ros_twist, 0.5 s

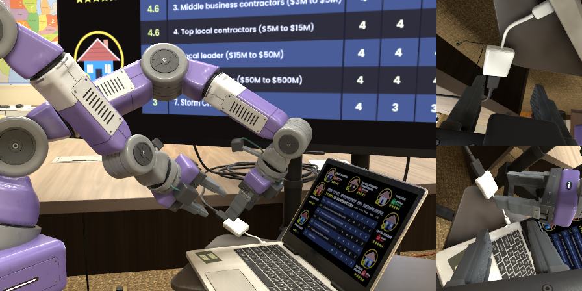R 292 430 815, 16 85 -50, 54 35 76, 46. L 288 557 767, -61 9 -79, 2 -99 -13, 60. Camera 826 -322 1062, -56 82 -14, 83 56 0

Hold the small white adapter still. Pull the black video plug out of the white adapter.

right_twist: {linear: {x: -0.133, y: 0.119, z: -0.048}, angular: {x: -0.19, y: -0.27, z: 0.23}}
right_gripper: {position: 0.046}
left_twist: {linear: {x: 0.011, y: 0.025, z: -0.009}, angular: {x: 0.02, y: 0.03, z: -0.16}}
left_gripper: {position: 0.060}
